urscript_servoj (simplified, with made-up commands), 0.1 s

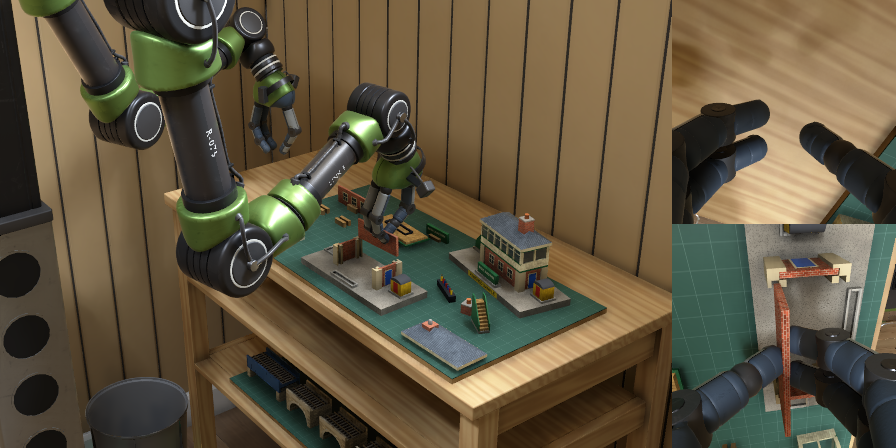R joints -12 3 113 1 -83 -168, 497 -110 99, -14 13 -98, -99 -6 13, 0, tips 0 -7 144, 12 8 146, -12 7 146. L joints 21 20 88 42 -105 101, 575 338 92, 0 0 -100, 34 -94 0, 18, tips 0 18 145, 12 -17 147, -12 -17 147. Torso joints 702. Base. Camera -471 -1318 862, 53 73 -44, 81 -59 -1
right: servoj([-0.2055, 0.0555, 1.9718, 0.0237, -1.4453, -2.9361])
right: rq_move(255)
right: set_thumb([0.000, -0.007, 0.144])
right: set_index([0.012, 0.008, 0.146])
right: set_middle([-0.012, 0.007, 0.146])
left: servoj([0.3739, 0.3543, 1.5368, 0.7299, -1.8287, 1.7580])
left: rq_move(219)
left: set_thumb([0.000, 0.018, 0.145])
left: set_index([0.012, -0.017, 0.147])
left: set_middle([-0.012, -0.017, 0.147])
set_torso([0.702])
set_base([0.000, 0.000, 0.0000])

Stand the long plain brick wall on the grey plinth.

right: servoj([-0.2137, 0.0505, 1.9605, 0.0149, -1.4293, -2.9297])
right: set_thumb([0.000, 0.021, 0.126])
right: set_index([0.012, -0.017, 0.132])
right: set_middle([-0.012, -0.020, 0.130])
left: servoj([0.3735, 0.3537, 1.5377, 0.7300, -1.8288, 1.7587])
left: rq_move(220)
left: set_thumb([0.000, 0.017, 0.145])
left: set_index([0.012, -0.016, 0.146])
